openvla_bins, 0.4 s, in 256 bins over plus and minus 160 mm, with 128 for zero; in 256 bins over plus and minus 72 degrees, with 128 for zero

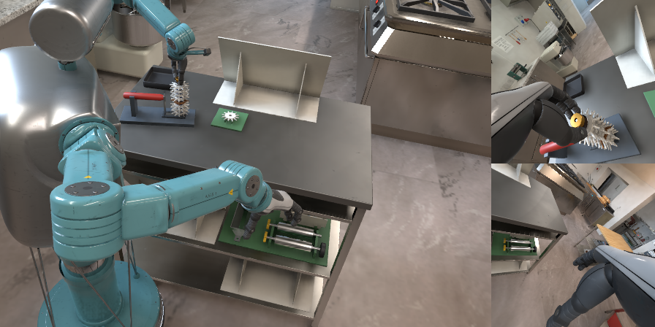R 55 143 923, -9 75 66, 88 -25 40, 96, tips 15 -12 123, 21 106 124, 4 106 125. L -232 -298 1421, -9 75 65, 33 64 -70, 26, tips 16 -26 125, 24 -67 126, 6 -68 125. Base. Camera 904, 9 -75 -66

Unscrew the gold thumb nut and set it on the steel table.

128 128 128 128 128 128 255 128 128 128 128 128 128 128 128 128 128 128 128 120 195 187 87 128 129 128 128 127 128 128 127 128 128 128 128
